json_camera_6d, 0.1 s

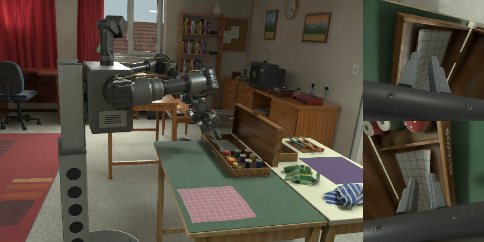R 194 90 1703, 47 81 34, -86 52 -4, 18. L 153 36 1886, 47 81 34, 86 -51 4, 18. Base. Camera 642, 5 -96 -27
{"right": {"position": [0.194, 0.090, 1.703], "rotation": [0.214, 0.274, -0.938, -0.855, 0.516, -0.045], "gripper": 0.018}, "left": {"position": [0.153, 0.036, 1.886], "rotation": [-0.209, -0.275, 0.938, 0.857, -0.514, 0.040], "gripper": 0.018}, "base": [0.000, 0.000, 0.000]}

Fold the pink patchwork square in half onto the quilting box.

{"right": {"position": [0.187, 0.078, 1.698], "rotation": [0.213, 0.271, -0.939, -0.856, 0.514, -0.046], "gripper": 0.018}, "left": {"position": [0.146, 0.024, 1.881], "rotation": [-0.210, -0.276, 0.938, 0.858, -0.512, 0.042], "gripper": 0.018}, "base": [0.000, 0.000, 0.000]}
